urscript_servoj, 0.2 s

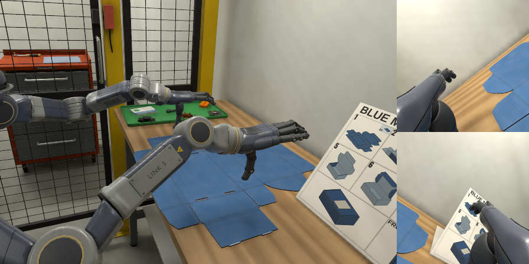R joints 18 79 -54 59 25 -45 32, 794 -124 993, 62 6 -78, 77 10 62, 96, tips 15 -36 106, 21 129 107, 4 131 108, -13 131 104, -30 124 85. L joints 46 74 -62 83 31 -58 37, 701 295 939, 50 6 -87, -86 -10 -50, 96, tips 15 36 106, 21 -130 107, 4 -130 108, -13 -131 104, -30 -124 85. Torso joints 402. Base. Camera 453 -671 1321, 24 88 -40, 97 -24 6
servoj([0.3180, 1.3844, -0.9364, 1.0341, 0.4354, -0.7876, 0.5561]) # right
rq_move(0) # right
set_thumb([0.015, -0.036, 0.106]) # right
set_index([0.021, 0.129, 0.107]) # right
set_middle([0.004, 0.131, 0.108]) # right
set_ring([-0.013, 0.131, 0.104]) # right
set_little([-0.030, 0.124, 0.085]) # right
servoj([0.8060, 1.2988, -1.0818, 1.4422, 0.5412, -1.0133, 0.6526]) # left
rq_move(0) # left
set_thumb([0.015, 0.036, 0.106]) # left
set_index([0.021, -0.130, 0.107]) # left
set_middle([0.004, -0.130, 0.108]) # left
set_ring([-0.013, -0.131, 0.104]) # left
set_little([-0.030, -0.124, 0.085]) # left
set_torso([0.402])
set_base([0.000, 0.000, 0.0000])

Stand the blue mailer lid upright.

servoj([0.3665, 1.3943, -1.0466, 1.0312, 0.4854, -0.7788, 0.6251]) # right
set_thumb([0.015, -0.037, 0.107]) # right
set_index([0.021, 0.130, 0.107]) # right
set_middle([0.004, 0.130, 0.109]) # right
set_little([-0.031, 0.125, 0.083]) # right
set_index([0.021, -0.130, 0.106]) # left
set_ring([-0.013, -0.131, 0.105]) # left
set_little([-0.030, -0.125, 0.083]) # left
set_base([0.000, 0.000, -0.0001])
